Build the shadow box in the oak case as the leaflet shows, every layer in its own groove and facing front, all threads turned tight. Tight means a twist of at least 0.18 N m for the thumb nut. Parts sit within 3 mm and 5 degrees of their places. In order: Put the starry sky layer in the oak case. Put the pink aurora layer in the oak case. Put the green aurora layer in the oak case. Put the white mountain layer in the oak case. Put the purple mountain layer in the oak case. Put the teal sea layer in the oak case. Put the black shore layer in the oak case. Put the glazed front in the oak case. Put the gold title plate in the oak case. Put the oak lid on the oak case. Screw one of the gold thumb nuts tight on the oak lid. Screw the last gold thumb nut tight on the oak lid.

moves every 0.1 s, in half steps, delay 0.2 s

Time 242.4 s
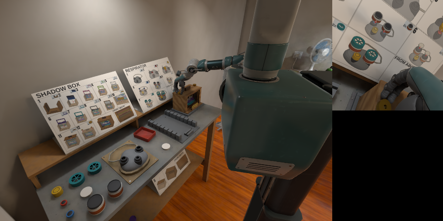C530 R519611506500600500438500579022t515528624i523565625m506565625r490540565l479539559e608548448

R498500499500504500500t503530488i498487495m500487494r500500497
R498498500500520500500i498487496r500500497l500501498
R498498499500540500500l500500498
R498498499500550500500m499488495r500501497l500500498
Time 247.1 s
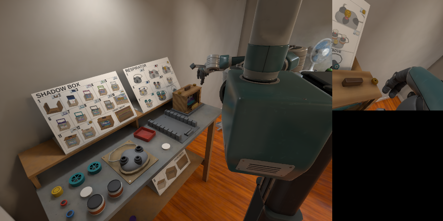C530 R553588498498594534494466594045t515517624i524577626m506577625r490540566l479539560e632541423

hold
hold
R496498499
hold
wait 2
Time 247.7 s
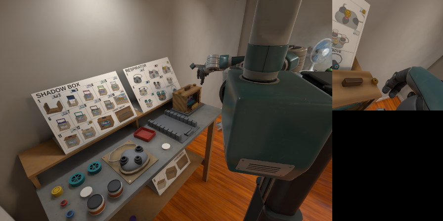C530 R553588498498594534494466594045t515517624i524577626m506577625r490540566l479539560e631541424

hold
hold
hold
hold
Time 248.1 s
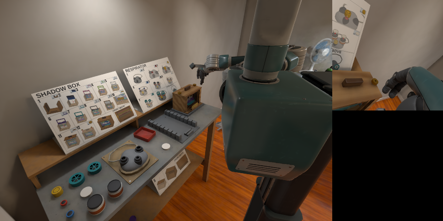C530 R553587498498594534494466594045t515517624i524577626m506577625r490540566l479539560e631541424

hold
hold
hold
hold
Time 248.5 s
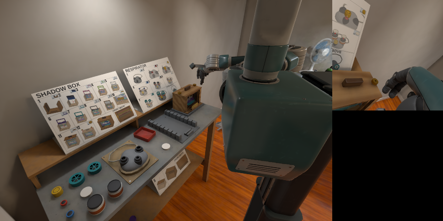C530 R553588498498594534494466594045t515517624i524577626m506577625r490540566l479539560e631541424

done
